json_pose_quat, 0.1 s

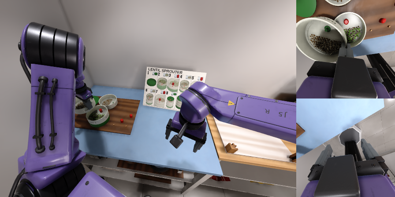R 358 23 239, 0 0 -100, 0 -100 0, 94. L 359 567 158, 0 0 -100, -6 -100 0, 4. Base. Camera 124 40 631, 66 35 -67, 47 -88 0
{"right": {"position": [0.358, 0.023, 0.239], "rotation": [0.001, 1.000, 0.000, 0.000], "gripper": 0.094}, "left": {"position": [0.359, 0.567, 0.158], "rotation": [0.000, 1.000, -0.031, -0.001], "gripper": 0.004}, "base": [0.000, 0.000, 0.000]}

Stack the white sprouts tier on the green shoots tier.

{"right": {"rotation": [0.000, 1.000, 0.000, 0.000]}, "left": {"position": [0.381, 0.540, 0.158], "rotation": [-0.002, 0.997, 0.074, 0.003], "gripper": 0.000}}
